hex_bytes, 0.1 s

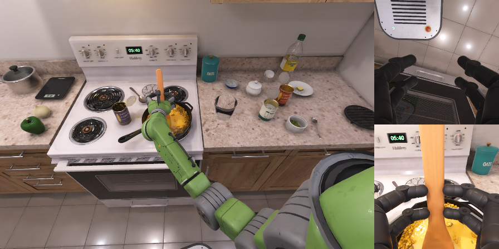R -115 545 626, -2 25 97, 100 0 2, 18, tips 18 -18 130, 18 16 130, -18 16 129, -18 -18 130. L -225 817 -6, 0 100 0, -95 0 -30, 59, tips 18 38 147, 18 -38 147, -18 -38 147, -18 38 147. Base. Head -18 50. Camera 1643, 0 77 64, 100 0 0

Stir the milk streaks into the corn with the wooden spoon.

8467D090D800800800FBE800800800800800800800800800800800800800800800800800800871800800800800800800800800800800800800800800800800800
